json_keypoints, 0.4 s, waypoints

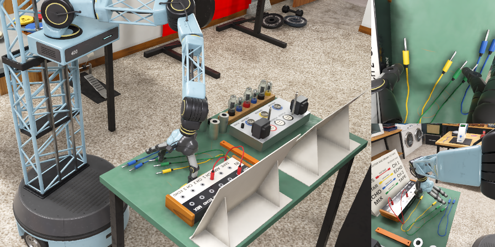R 740 -121 47, -16 -10 -98, -98 14 14, 136, tips 0 -81 176, 30 125 157, 0 78 178, -30 125 157. Base. Camera 1485 -1293 1184, -43 71 -55, 83 55 5
{"arm": {"points": [759.3, -108.7, 165.2, 816.6, -132.2, 36.1, 663.7, -110.2, 58.7], "thumb": [0.0, -80.9, 175.6], "index": [30.3, 124.6, 156.8], "middle": [0.0, 78.5, 177.9], "ring": [-30.3, 124.5, 157.2]}, "base": [0.0, 0.0, 0.000]}

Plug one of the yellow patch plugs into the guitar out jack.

{"arm": {"points": [757.0, -121.6, 149.6, 805.2, -143.7, 22.0, 671.3, -124.4, 41.3], "thumb": [0.0, -73.7, 175.6], "index": [30.3, 124.2, 157.0], "middle": [0.0, 67.4, 177.9], "ring": [-30.3, 124.5, 157.3]}, "base": [-0.1, 0.0, 0.000]}
